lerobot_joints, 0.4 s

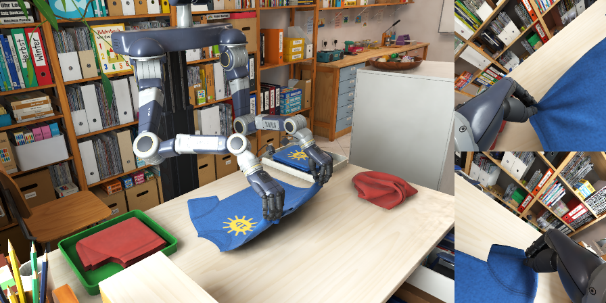R joints 31 47 -69 73 9 -56 48, 669 -168 137, 17 -2 -98, 98 -10 17, 0, tips 15 39 126, 22 52 126, 4 50 127, -13 47 121, -28 49 109. L joints -2 18 -2 83 -2 -56 4, 599 168 94, 11 0 -99, -99 1 -11, 0, tips 16 -39 125, 22 -52 126, 5 -51 126, -12 -47 122, -28 -49 109. Torso joints 631. Base. Camera 1251 -853 717, -70 61 -38, 67 74 -5
{"right_j1.pos": 31.5, "right_j2.pos": 46.6, "right_j3.pos": -69.2, "right_j4.pos": 73.2, "right_j5.pos": 9.2, "right_j6.pos": -56.3, "right_j7.pos": 47.5, "right_grip.pos": 0, "right_thumb_x.pos": 15.2, "right_thumb_y.pos": 39.0, "right_thumb_z.pos": 125.6, "right_index_x.pos": 22.0, "right_index_y.pos": 51.9, "right_index_z.pos": 126.1, "right_middle_x.pos": 4.0, "right_middle_y.pos": 49.5, "right_middle_z.pos": 126.8, "right_ring_x.pos": -12.5, "right_ring_y.pos": 46.6, "right_ring_z.pos": 121.2, "right_little_x.pos": -27.6, "right_little_y.pos": 48.9, "right_little_z.pos": 109.1, "left_j1.pos": -2.0, "left_j2.pos": 17.9, "left_j3.pos": -2.4, "left_j4.pos": 82.8, "left_j5.pos": -2.1, "left_j6.pos": -56.4, "left_j7.pos": 4.2, "left_grip.pos": 0, "left_thumb_x.pos": 15.6, "left_thumb_y.pos": -38.6, "left_thumb_z.pos": 125.1, "left_index_x.pos": 21.7, "left_index_y.pos": -52.2, "left_index_z.pos": 126.2, "left_middle_x.pos": 5.1, "left_middle_y.pos": -50.9, "left_middle_z.pos": 125.5, "left_ring_x.pos": -12.5, "left_ring_y.pos": -46.9, "left_ring_z.pos": 122.0, "left_little_x.pos": -27.7, "left_little_y.pos": -49.3, "left_little_z.pos": 109.2, "t1.pos": 630.9, "forward.pos": 0.0, "left.pos": 0.0, "turn_left.pos": 0.0}

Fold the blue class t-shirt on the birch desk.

{"right_j1.pos": 33.9, "right_j2.pos": 45.5, "right_j3.pos": -69.4, "right_j4.pos": 79.3, "right_j5.pos": 6.6, "right_j6.pos": -58.5, "right_j7.pos": 47.6, "right_grip.pos": 0, "right_thumb_x.pos": 19.3, "right_thumb_y.pos": 76.1, "right_thumb_z.pos": 107.0, "right_index_x.pos": 19.0, "right_index_y.pos": 32.3, "right_index_z.pos": 117.1, "right_middle_x.pos": 5.0, "right_middle_y.pos": 37.3, "right_middle_z.pos": 119.8, "right_ring_x.pos": -12.5, "right_ring_y.pos": 46.4, "right_ring_z.pos": 121.1, "right_little_x.pos": -27.7, "right_little_y.pos": 49.2, "right_little_z.pos": 109.0, "left_j1.pos": -2.0, "left_j2.pos": 16.9, "left_j3.pos": -2.5, "left_j4.pos": 85.9, "left_j5.pos": -2.4, "left_j6.pos": -55.7, "left_j7.pos": 4.4, "left_grip.pos": 0, "left_thumb_x.pos": 19.8, "left_thumb_y.pos": -73.7, "left_thumb_z.pos": 107.3, "left_index_x.pos": 18.9, "left_index_y.pos": -31.4, "left_index_z.pos": 116.8, "left_middle_x.pos": 5.1, "left_middle_y.pos": -40.8, "left_middle_z.pos": 120.3, "left_ring_x.pos": -12.5, "left_ring_y.pos": -47.3, "left_ring_z.pos": 122.0, "left_little_x.pos": -27.5, "left_little_y.pos": -50.1, "left_little_z.pos": 109.1, "t1.pos": 630.9, "forward.pos": 0.0, "left.pos": 0.1, "turn_left.pos": 0.0}
